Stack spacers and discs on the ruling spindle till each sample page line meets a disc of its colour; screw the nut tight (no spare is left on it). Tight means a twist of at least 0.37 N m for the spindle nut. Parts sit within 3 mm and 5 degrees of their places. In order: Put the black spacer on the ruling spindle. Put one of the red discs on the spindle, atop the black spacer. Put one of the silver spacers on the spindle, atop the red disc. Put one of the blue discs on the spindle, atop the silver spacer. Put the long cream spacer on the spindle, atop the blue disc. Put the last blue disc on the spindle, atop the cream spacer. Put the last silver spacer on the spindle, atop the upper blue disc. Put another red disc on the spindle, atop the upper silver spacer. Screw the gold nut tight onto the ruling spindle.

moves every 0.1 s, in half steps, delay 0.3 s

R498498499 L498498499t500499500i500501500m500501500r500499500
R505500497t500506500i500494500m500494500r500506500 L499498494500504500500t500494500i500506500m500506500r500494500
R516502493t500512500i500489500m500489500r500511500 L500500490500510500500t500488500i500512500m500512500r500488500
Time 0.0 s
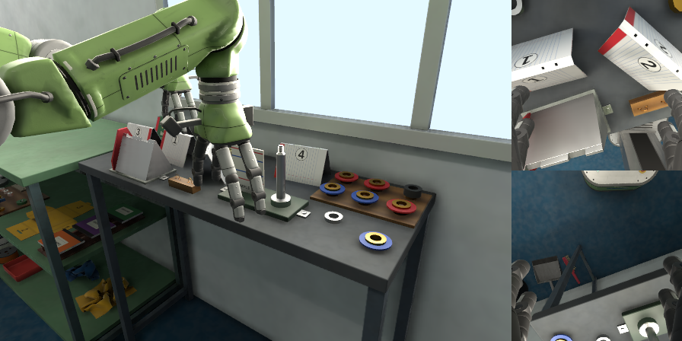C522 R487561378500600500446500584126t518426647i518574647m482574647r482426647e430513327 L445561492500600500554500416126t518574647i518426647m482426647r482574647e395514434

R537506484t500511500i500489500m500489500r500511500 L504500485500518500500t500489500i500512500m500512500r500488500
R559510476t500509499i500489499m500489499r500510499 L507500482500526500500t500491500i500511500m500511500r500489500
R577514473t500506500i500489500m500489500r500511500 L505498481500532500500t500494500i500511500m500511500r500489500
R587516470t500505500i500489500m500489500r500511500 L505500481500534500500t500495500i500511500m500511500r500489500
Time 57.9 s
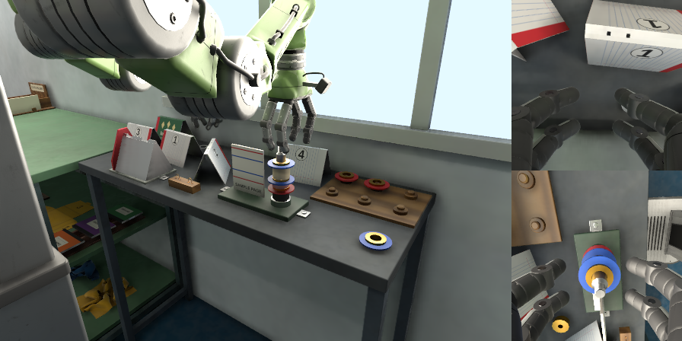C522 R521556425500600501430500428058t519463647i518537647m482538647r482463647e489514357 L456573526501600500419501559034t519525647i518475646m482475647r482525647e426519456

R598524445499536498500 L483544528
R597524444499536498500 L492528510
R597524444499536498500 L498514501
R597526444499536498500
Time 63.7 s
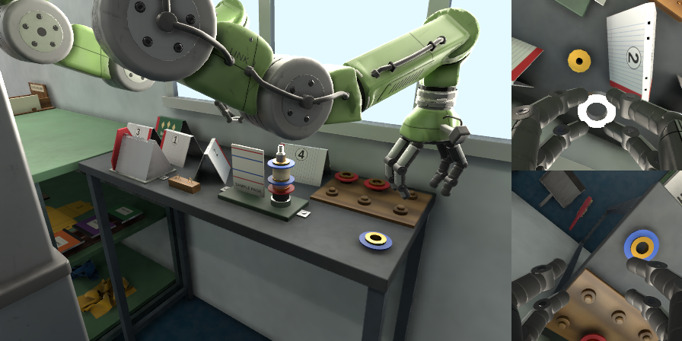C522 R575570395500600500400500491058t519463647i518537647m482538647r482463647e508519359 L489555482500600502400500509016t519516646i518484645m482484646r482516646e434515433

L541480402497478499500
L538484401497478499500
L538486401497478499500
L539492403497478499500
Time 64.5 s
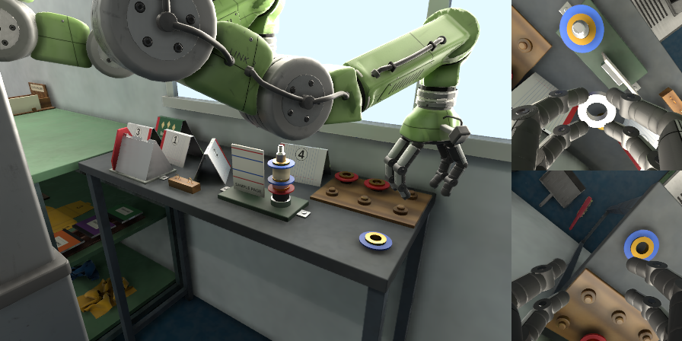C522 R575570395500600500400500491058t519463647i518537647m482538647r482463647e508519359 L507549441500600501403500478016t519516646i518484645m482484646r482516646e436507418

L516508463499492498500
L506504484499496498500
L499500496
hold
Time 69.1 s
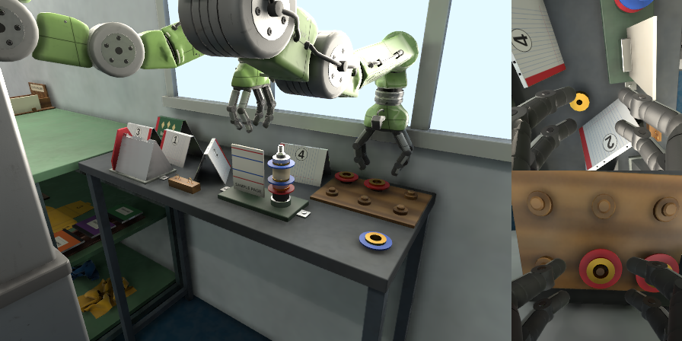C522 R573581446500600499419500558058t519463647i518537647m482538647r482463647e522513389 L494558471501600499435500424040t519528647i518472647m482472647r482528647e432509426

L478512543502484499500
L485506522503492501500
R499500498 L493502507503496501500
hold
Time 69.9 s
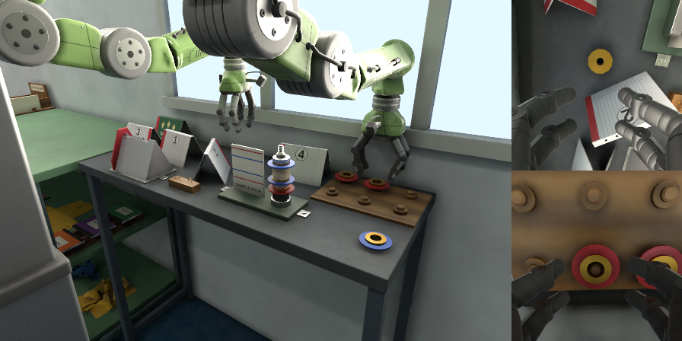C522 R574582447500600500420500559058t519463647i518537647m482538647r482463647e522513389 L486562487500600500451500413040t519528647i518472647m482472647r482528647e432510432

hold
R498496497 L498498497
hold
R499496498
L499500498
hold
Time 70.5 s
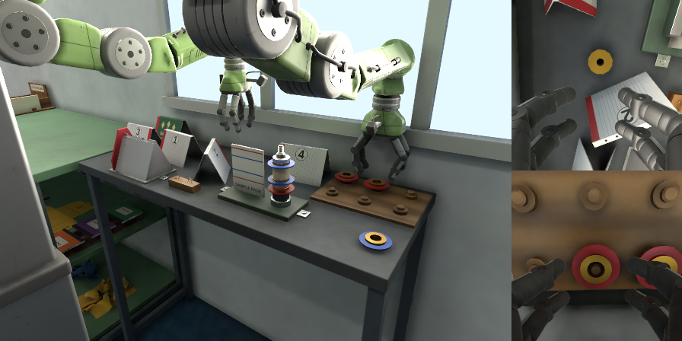C522 R574582447500600500420500559058t519463647i518537647m482538647r482463647e522514389 L486562486500600500451500413040t519528647i518472647m482472647r482528647e432510432

R497500499
R498510497 L499498498
R498520497
R498530497
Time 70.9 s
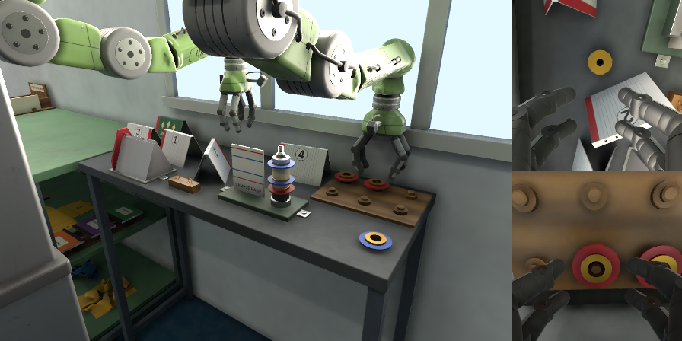C522 R574582447500600500420500559058t519463647i518537647m482538647r482463647e522513389 L486562486500600500451500413040t519528647i518472647m482472647r482528647e432510432

R499532498t500503500i500497500m500497500r500503500
R498528497t500505500i500495500m500495500r500505500
R499518498500502500500i500495500r500505500
R498510497t500505500i500495500m500494500r500505500
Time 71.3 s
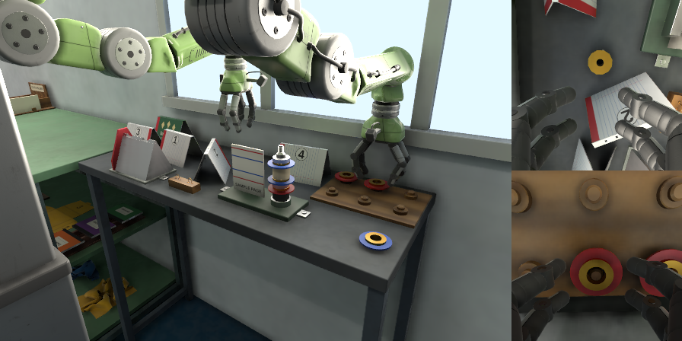C522 R574589447500600500420500559056t519464647i518536647m482537647r482464647e522514389 L487562486500600500451500413040t519528647i518472647m482472647r482528647e432510432

Rt500505500i500495500m500494500r500505500
Rt500505500i500495500m500494500r500505500
Rt500502499i500496499m500496498r500504499
Rt500505498i500491498m500490497r500509498
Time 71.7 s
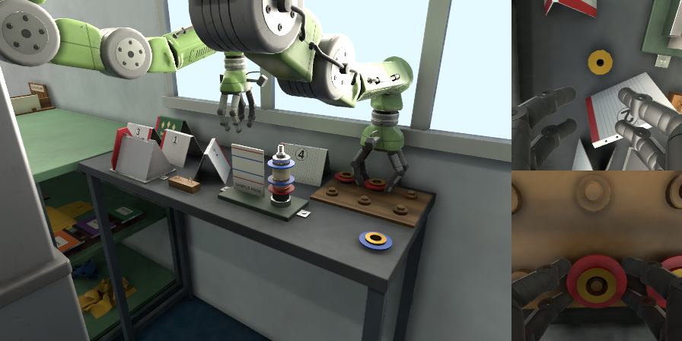C522 R574591446500600500420500560046t519469647i518532647m482532647r482468647e523514390 L487562486500600500451500413040t519528647i518472647m482472647r482528647e432510432

hold
Rt500506499m500491498
hold
hold
hold
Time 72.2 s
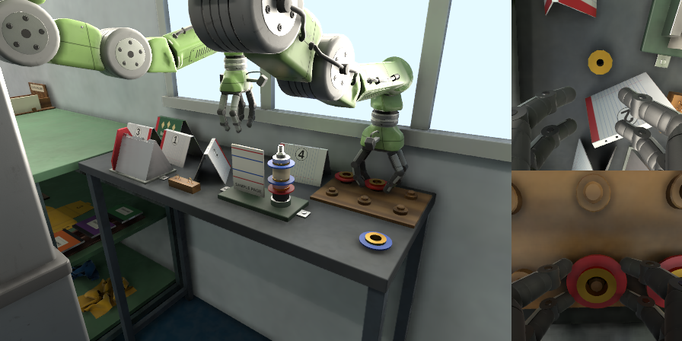C522 R574591446500600500420500560044t519470646i518530646m482531646r482469647e523514390 L487562486500600500451500413040t519528647i518472647m482472647r482528647e432510432

R497488499
R497480499
R496472498500498500500
R492466496500496500500
R478448493500486500500
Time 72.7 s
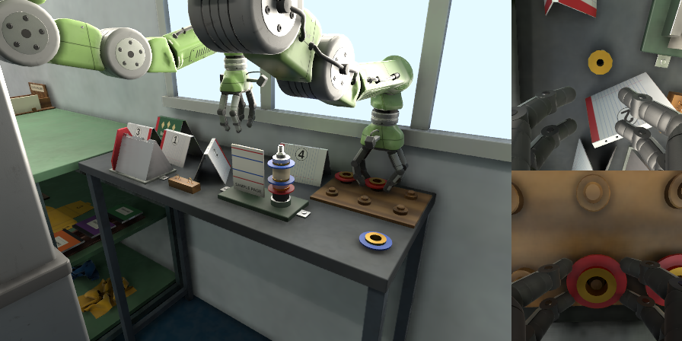C522 R574589447500600500420500560044t519470646i518530646m482531646r482469647e523514389 L487562486500600500451500413040t519528647i518472647m482472647r482528647e432510432

R458438487500478500500
R440436482500470500500
R426440479500466500500
R421444478498464501500
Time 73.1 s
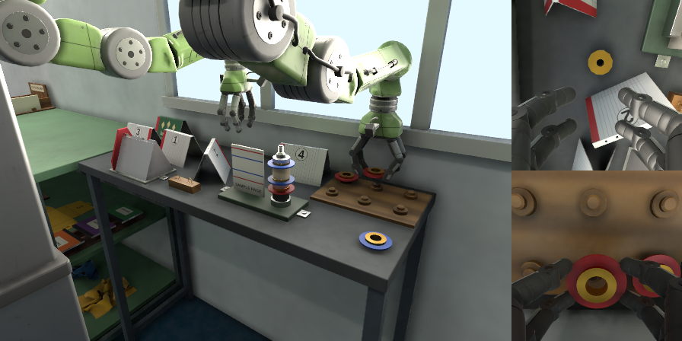C522 R569579445500600500415500552044t519470646i518530646m482531646r482469647e518516386 L487562486500600500451500413040t519528647i518472647m482472647r482528647e432510432

R418446477498462501500
R420448476498462501500
R421450478498464501500
R419448479498464501500
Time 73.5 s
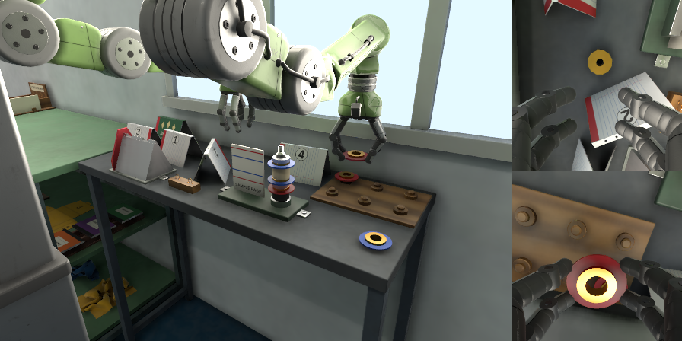C522 R553567441501600501404501528044t519470646i518530646m482531646r482469647e508518379 L486562486500600500451500413040t519528647i518472647m482472647r482528647e432510432

R418450477498462501500
R416456474498462501500
R413464473497464502500e461472463 Le501502502
R411478474497464502500
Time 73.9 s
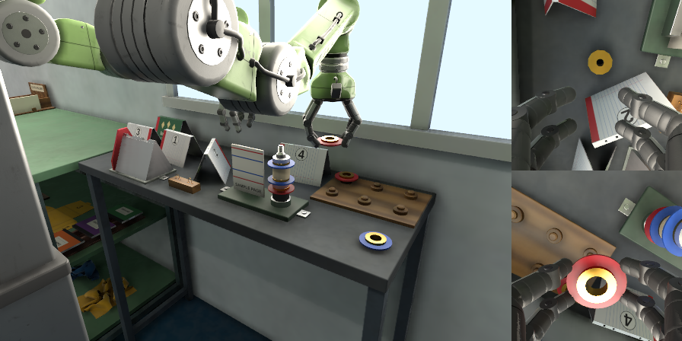C522 R537556436501600501400501502044t519470646i518530646m482531646r482469647e498515372 L487562486500600500451500413040t519528647i518472647m482472647r482528647e432510432

R414492475499466503500e466486460 Le501502502
R434504479499474503500e476496468 Le501506502
R458506487498484501500e486502483
R480504494e497504495
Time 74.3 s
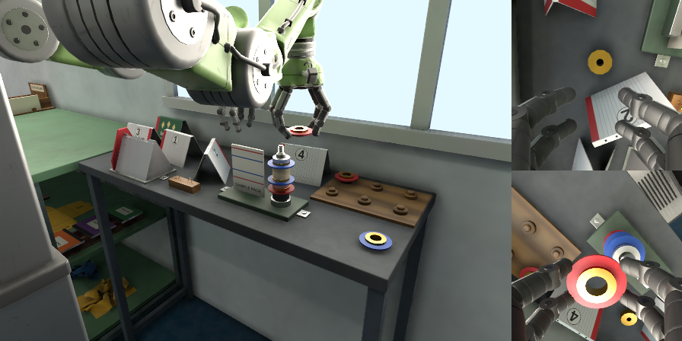C522 R518552431501600500403501476044t519470646i518530646m482531646r482469647e490512362 L486562486500600500451500413040t519528647i518472647m482472647r482528647e432510433

R493500497e500500500
Re501498502
hold
R499500498
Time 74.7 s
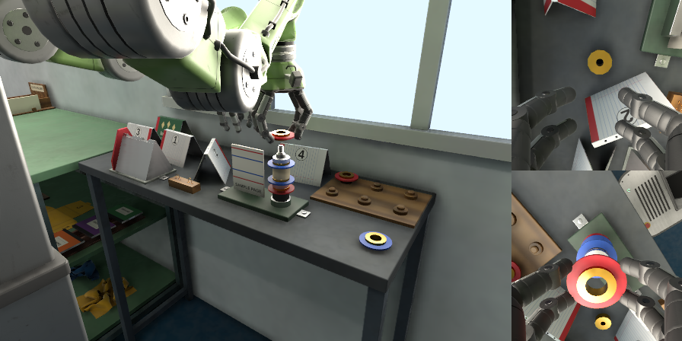C522 R513552429500600500405500469044t519470646i518530646m482531646r482469647e488512360 L487562486500600500451500413040t519528647i518472647m482472647r482528647e432511433

R498510497
R499522496
R499532496
R499536498t499504499i500494499m500494499r500506499
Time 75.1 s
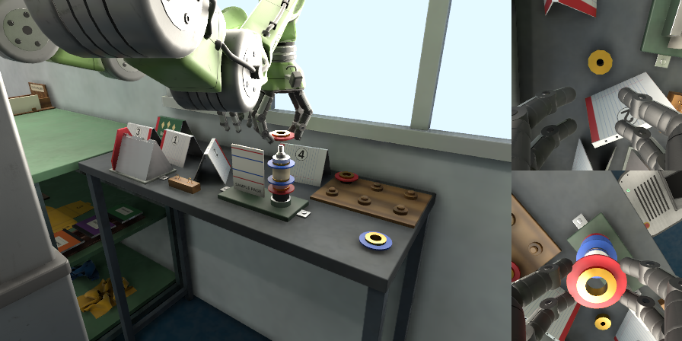C522 R513554429500600499405500469044t519470646i518530646m482531646r482469647e488512360 L486562486500600500451500413040t519528647i518472647m482472647r482528647e432511433

R499534498t500501500i500498500m500498500r500502500
R499528498t500499500i500501500m500501500r500499500
R499514498503498501500t500499500i500501500m500501500r500499500
R499502498t500498500i500502500m500502500r500498500
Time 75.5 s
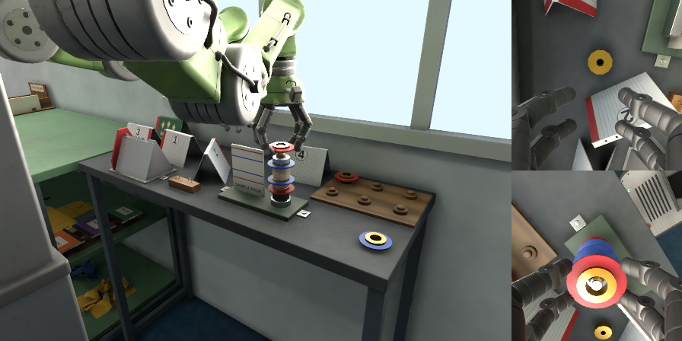C522 R513562429500600499405500469046t519469647i518531647m482531647r482469647e488517359 L487562486500600500451500413040t519528647i518472647m482472647r482528647e432511433

R498498497500500500500t500498500i500502500m500502500r500498500
Rt500495500i500505500m500505500r500495500
hold
R500500500
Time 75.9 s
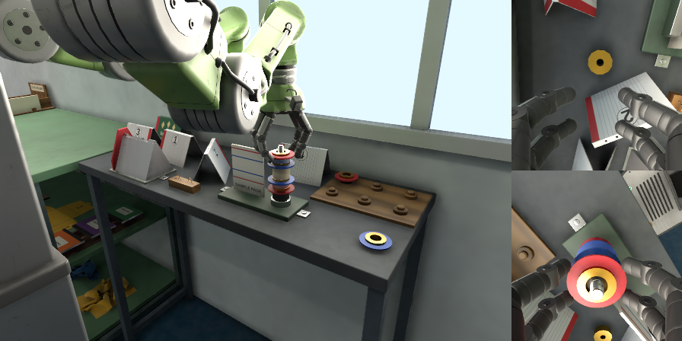C522 R513563429500600500405500468049t519467647i518533647m482533647r482467647e488518358 L486562486500600500451500413040t519528647i518472647m482472647r482528647e432511433

R500498500i500502500 L499500498
R499486498 L504506495500494500500
R499472496 L508512490500488500500
R504454492 L511518488500478500500
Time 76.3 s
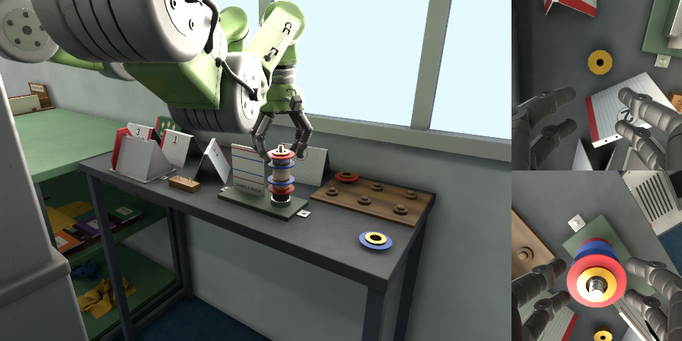C522 R513563429500600500405500469057t519463647i518537647m482537647r482463647e488518359 L486562486500600500451500413040t519528647i518472647m482472647r482528647e432511433

R511442488 L511524488500472500500
R528448477 L511526488500468500500
R545468463 L511526488500466500500
R564490451 L511526488502466499500
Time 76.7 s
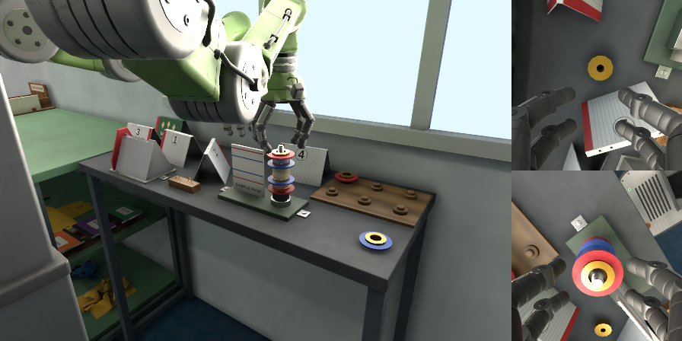C522 R514554428500600500405500469058t519463647i518537647m482537647r482463647e488513359 L489566485500600500464500407040t519528647i518472647m482472647r482528647e433512432

R575508443 L510526489502466499500
R580516440 L506528491500466500500
R581520437 L506528494500468500500
R579520438 L504528495502468499500
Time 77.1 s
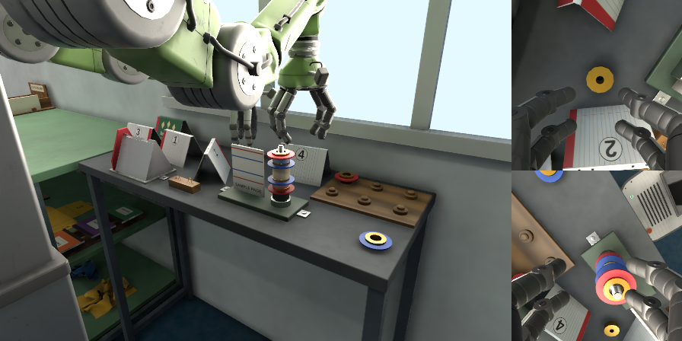C522 R527551419499600500405499469058t519463647i518537647m482537647r482463647e489511355 L491572482500600500489500401040t519528647i518472647m482472647r482528647e433513431

R579520438 L502530496501466497500
R579522438 L502530496499468498500
R579522441 L501528497500470500500
R575522443 L499526498500478500500
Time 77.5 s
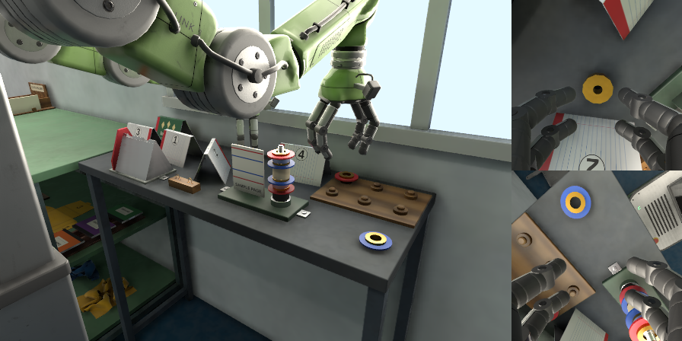C522 R547556404499600500405499469058t519463647i518537647m482537647r482463647e491512353 L493580481500600500517500402040t519528647i518472647m482472647r482528647e434514431

R569520448 L499522498502486499500
R549516461 L499512498
R530510476
R512504490 L497498499500500500500
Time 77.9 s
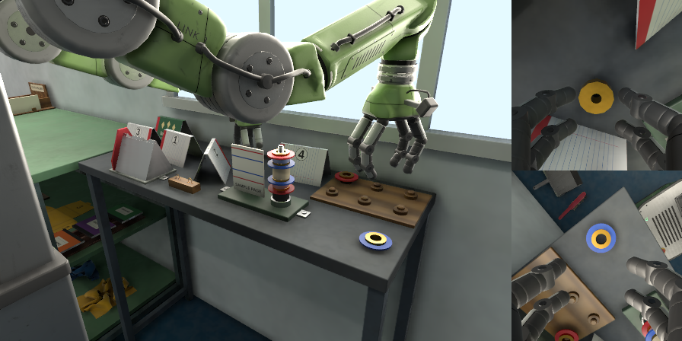C522 R562561392499600500405499469058t519463647i518537647m482537647r482463647e497513354 L493585481500600500532500405040t519528647i518472647m482472647r482528647e434515431

hold
hold
hold
hold
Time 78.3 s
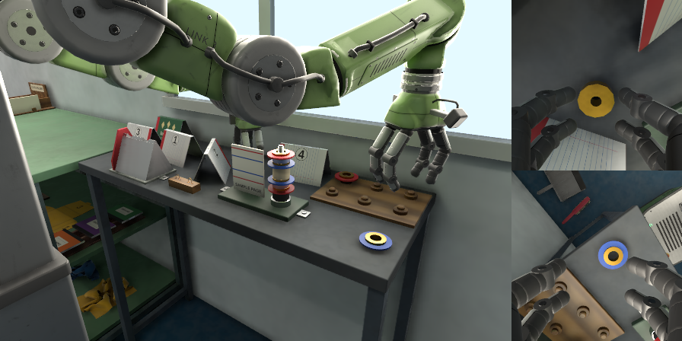C522 R565562390499600500405499469058t519463647i518537647m482537647r482463647e499514354 L493585481500600500532500405040t519528647i518472647m482472647r482528647e434515431

hold
L496510498
L496520498
L496528498
L497530499t500496500i500503500m500504500r500497500
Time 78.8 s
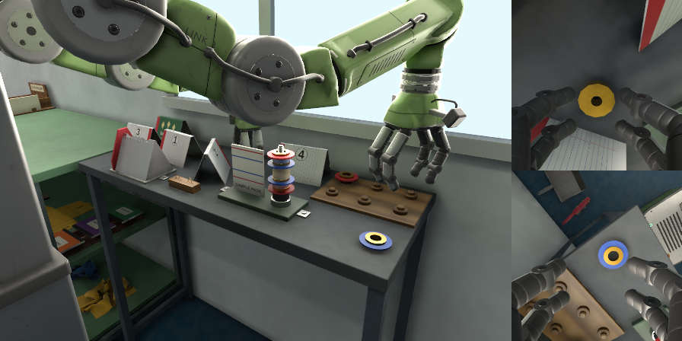C522 R565562391500600500405500469058t519463647i518537647m482537647r482463647e499514354 L493586481500600500532500405040t519528647i518472647m482472647r482528647e434515431

L497526499t500494500i500506500m500506500r500495500
L497520499t500494500r500495500
Lt500494500i500506500m500506500r500495500
Lt500494500i500506500m500506500r500495500
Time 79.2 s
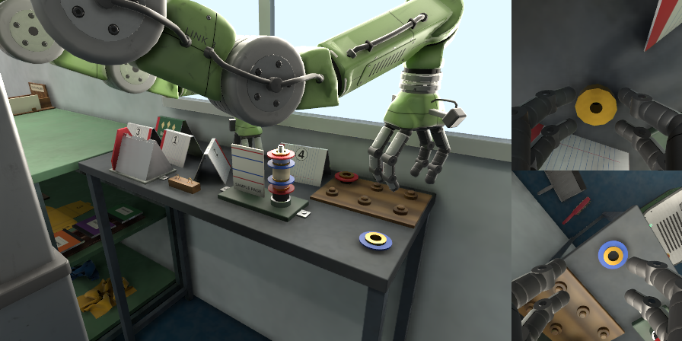C522 R565562391500600500405500469058t519463647i518537647m482537647r482463647e499514354 L493591481500600500532500405037t519526647i518473647m482473647r482527647e434517432

L499498498t499494500i500506500m500506500r500495500
Lt499499499i500501499m500501499r500495500
Lt500496498i500504498m500504498r500498499
Lt500492497i500509497m500510497r500493498
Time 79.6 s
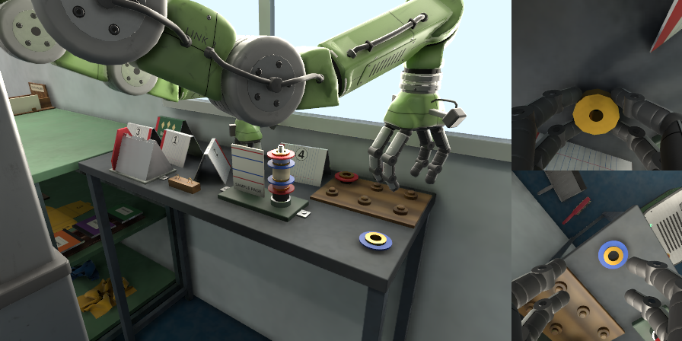C522 R565562391500600500405500469058t519463647i518537647m482537647r482463647e499514354 L493593481500600500532500405025t519520648i518478647m482479648r482521647e434518432

Lt500489496i500515495m500515495r500489495
Lt500491498i500512497m500512497r500491497
Lt500491497
hold
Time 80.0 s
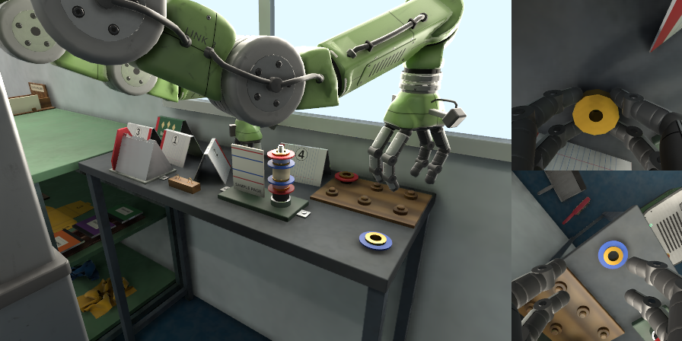C522 R565562391500600500405500469058t519463647i518537647m482537647r482463647e499514354 L493594481500600500532500405023t519519647i518480647m482480647r482519646e435518432

hold
L497490499
L497480499
L499472498
L499466496
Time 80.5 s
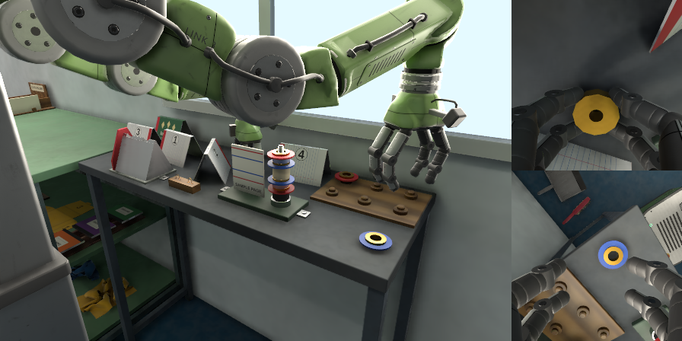C522 R565562391500600500405500469058t519463647i518537647m482537647r482463647e499514354 L493593481500600500532500405023t519519647i518480647m482480647r482519646e434518432

L505444482
L511426466t499490497i500513496m500513496r500489497
R498498497 L518416450t499489496i500515495m500515495r500488496
L523414437
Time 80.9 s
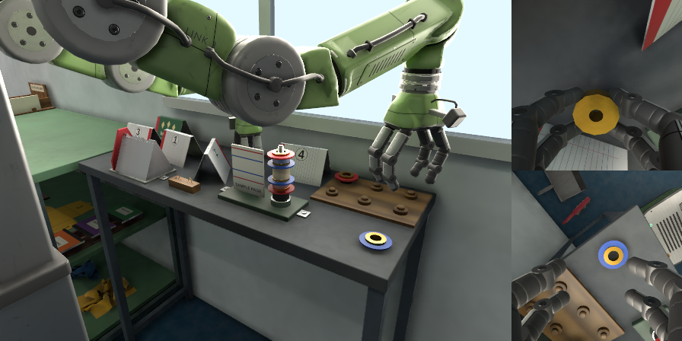C522 R565562391500600500405500469058t519463647i518537647m482537647r482463647e499514354 L494583479500600500532500405023t519519647i518480647m482480647r482519646e434515430

L525418429
L527422425
L529428421r500488495e508476480
L531436415e513486480
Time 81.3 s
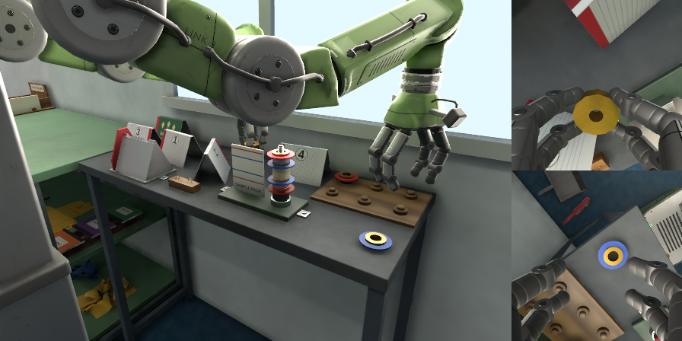C522 R565562390500600500405500469058t519463647i518537647m482537647r482463647e499514354 L499566466500600501532501405022t519519647i518480647m482481647r482519646e433509425

L533448409e515488478
L536460405e519490478
L535478403e519494478
L532492410
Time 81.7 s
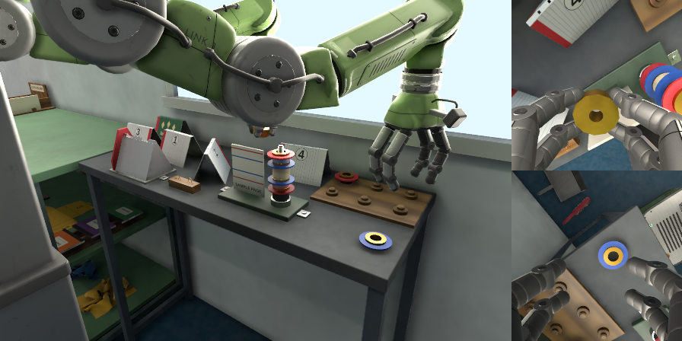C522 R565562390500600500405499469058t519463647i518537647m482537647r482463647e499514354 L505554450500600501532501405022t519519647i518480647m482481647r482518646e434505420

L524502431
L515504457
L504504481
hold
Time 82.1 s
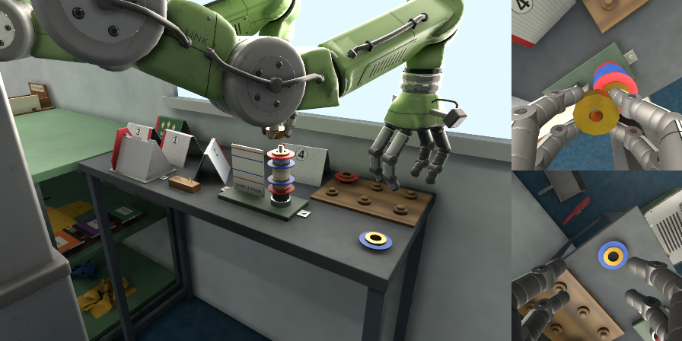C522 R565562390500600500405500469058t519463647i518537647m482537647r482463647e499514354 L512552431500600501532501405022t519519647i518480647m482481647r482518646e438504415

L497498499
hold
hold
L497500499
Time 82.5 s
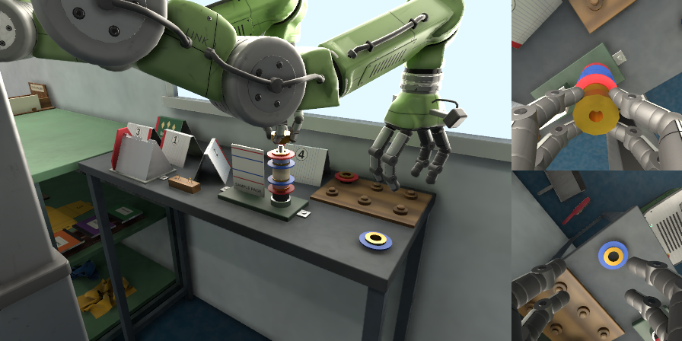C522 R565562390500600500405500469058t519463647i518537647m482537647r482463647e499514354 L513553429500600500532500405022t519519647i518480647m482481647r482518646e438504415

L497504499499500498500
L496508501
L496510501
L497510499
L497508499
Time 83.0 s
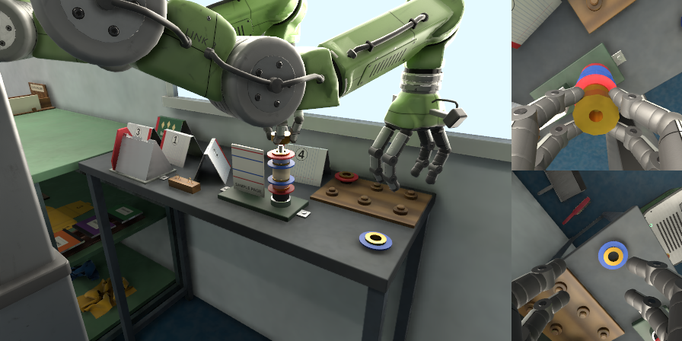C522 R565562390500600500405500469058t519463647i518537647m482537647r482463647e499514354 L513554429501600500532500405022t519519647i518480647m482481647r482518646e438505415

L497506499500500500500
L497506499
hold
hold
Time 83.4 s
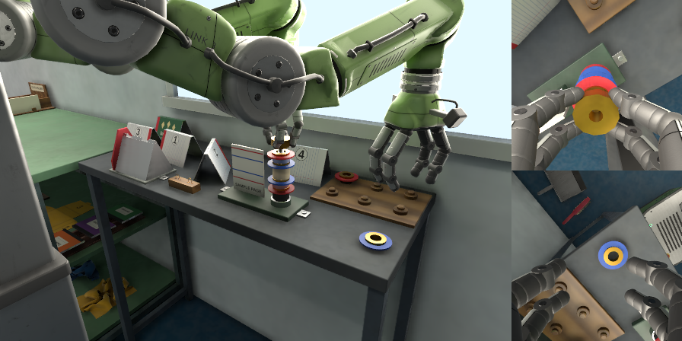C522 R565562390500600500405500469058t519463647i518537647m482537647r482463647e499514354 L513556429501600500532499405022t519518647i518480647m482481647r482518646e438506415

L497500499500536500500
L498500501500574500500
Re501498502 L498500501500596500500e506522501
L497500499499604498500
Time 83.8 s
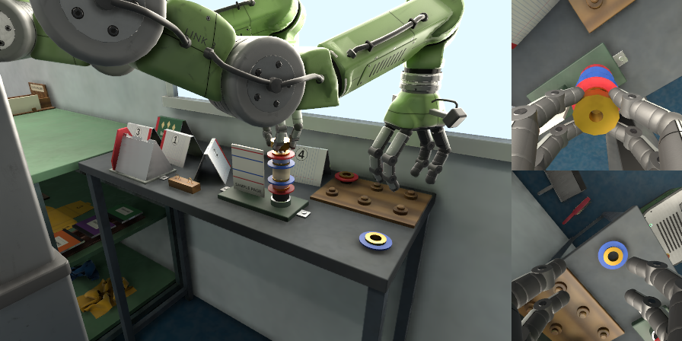C522 R565562390500600500405500469058t519463647i518537647m482537647r482463647e499514354 L513557429500600500529500404022t519518647i518480647m482481647r482518646e438506415

L497500499499606498500
L500500500500608500500
L499500498500610500500
L499500498500608500500
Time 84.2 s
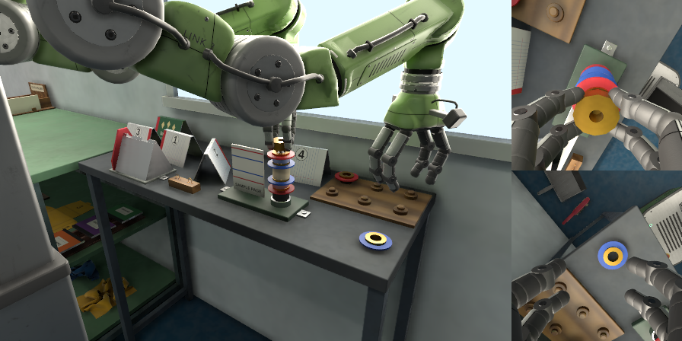C522 R565562390500600500405499469058t519463647i518537647m482537647r482463647e499514354 L513557429501600500450500413022t519519647i518480647m482481647r482519646e438510415

L499500498500608500500
L499500498500610500500
L499500498500610500500
L499500498500610500500
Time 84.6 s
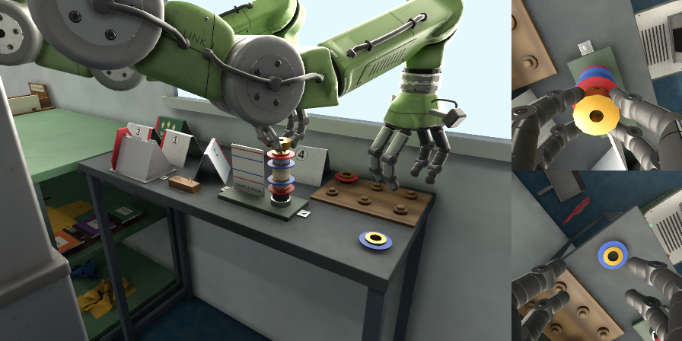C522 R565562390500600500405500469058t519463647i518537647m482537647r482463647e499514354 L513557429501600500406500466022t519519647i518480647m482481647r482519646e439513415

L499500498500608500500
L499500498500608500500e503502501
L499500498500608500500
L497500499502608499500e502502499
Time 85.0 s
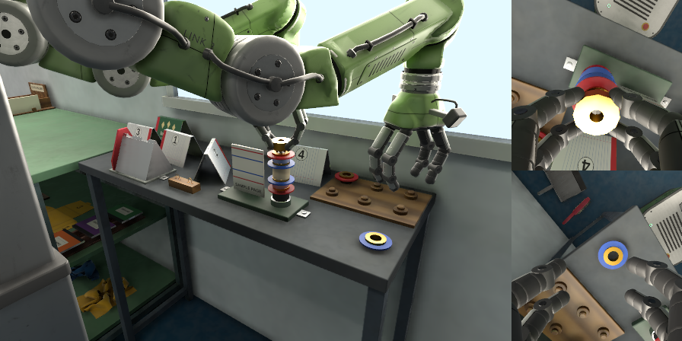C522 R565562390500600500405500469058t519463647i518537647m482537647r482463647e499514354 L513557430500600500416500554022t519519647i518480647m482481647r482519646e440516415

L497500499502610499500e499500498
L497500499500610500500
L497500499500608500500e502500499
L497500499499608498500e501500497
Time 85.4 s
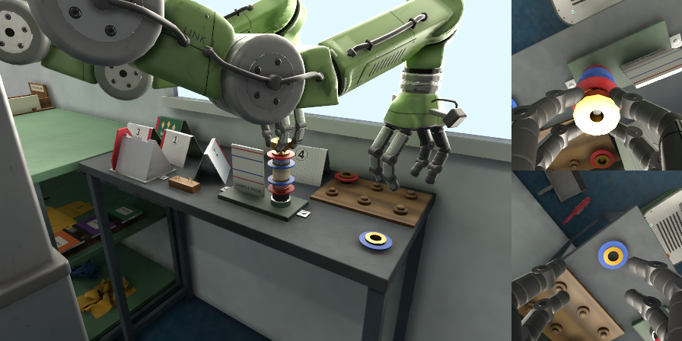C522 R565562390500600500405500469058t519463647i518537647m482537647r482463647e499513354 L513557430500600500471500596022t519519647i518480647m482481647r482519646e440516415

L497500499501610497500e502500499
L497498499502610499500
L497498499502608499500
L497500499500608500500
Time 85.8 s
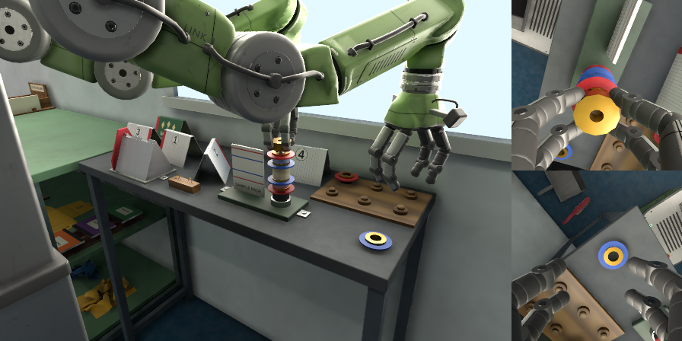C522 R565562390500600500405500469058t519463647i518537647m482537647r482463647e499513354 L513557429500600499549501587022t519519647i518480647m482481647r482519646e440517415

L497500499500610500500
L497498499499610498500
L497498499499608498500
L497500499500604500500t500492497i500511496m500511496r500491497
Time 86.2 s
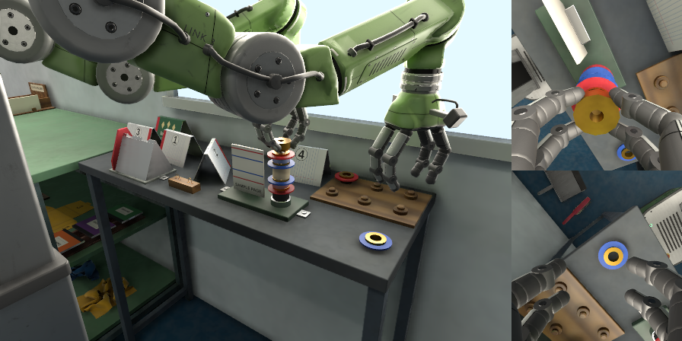C522 R565562390500600500405500469058t519463647i518537647m482537647r482463647e499513354 L513557429500600500599500515022t519519647i518480647m482481647r482519646e441519415

L497500499502586499500t500497499i500504499m500504499r500497499
L497500499499564498500t500501500i500499500m500499500r500501500
L497500499499534498500t500502500i500499500m500499500r500501500
L497500499500512500500t500502500i500499500m500498500r500502500
